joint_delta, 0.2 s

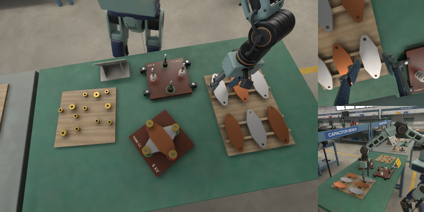R joints -64 54 -13 72 12 55 28, 365 516 57, 1 0 -100, 37 -93 1, 69. Torso joints 393. Base. Camera 687 334 602, -31 -10 -94, -22 97 -3

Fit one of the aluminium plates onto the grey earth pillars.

R500499500502500496499500
